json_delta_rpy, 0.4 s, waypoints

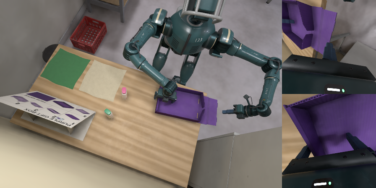R 470 -13 840, 0 1 -100, -10 99 1, 108. L 426 381 866, 8 -61 -79, -8 78 -62, 0. Base. Camera 867 -98 1883, -34 -6 -94, -32 94 5

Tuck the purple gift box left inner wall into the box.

{"right": {"position": {"x": -0.7, "y": 7.1, "z": -2.2}}, "left": {"position": {"x": 0.1, "y": -0.7, "z": -20.3}, "rotation": {"roll": -1.9, "pitch": -0.3, "yaw": 0.0}}}
